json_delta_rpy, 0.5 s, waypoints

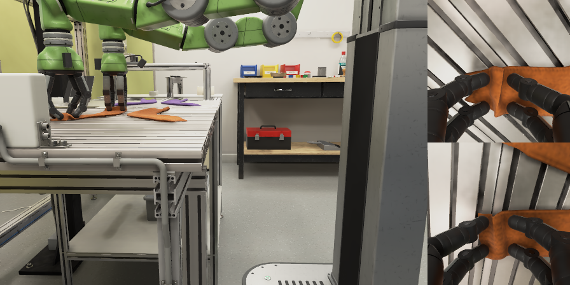R 599 -98 816, 1 0 -100, -19 98 0, 20, tips 18 -18 146, 18 18 146, -18 18 146, -18 -20 146. L 656 98 815, 0 0 -100, -68 -73 0, 18, tips 18 16 146, 18 -18 146, -18 -18 146, -18 18 146. Base. Camera 276 848 891, 4 -98 -19, -100 -4 -1

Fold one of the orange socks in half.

{"right": {"position": {"x": -1.9, "y": 8.9, "z": -5.4}, "rotation": {"roll": 0.2, "pitch": 0.3, "yaw": 0.1}, "grip": 0.03, "thumb": {"thumb_x": 0.0, "thumb_y": 8.3, "thumb_z": 0.5}, "index": {"index_x": 0.0, "index_y": -7.6, "index_z": 0.4}, "middle": {"middle_x": 0.0, "middle_y": -9.5, "middle_z": 0.4}, "ring": {"ring_x": 0.0, "ring_y": -0.3, "ring_z": 0.2}}, "left": {"position": {"x": -6.5, "y": -6.0, "z": -5.3}, "rotation": {"roll": 0.0, "pitch": 0.4, "yaw": 0.1}, "grip": 0.01, "thumb": {"thumb_x": 0.0, "thumb_y": -9.4, "thumb_z": 0.5}, "index": {"index_x": 0.0, "index_y": 8.1, "index_z": 0.6}, "middle": {"middle_x": 0.0, "middle_y": 8.0, "middle_z": 0.6}, "ring": {"ring_x": 0.0, "ring_y": -7.5, "ring_z": 0.5}}, "base": {"forward": 0.0, "left": -0.1, "turn_left": 0.0}}
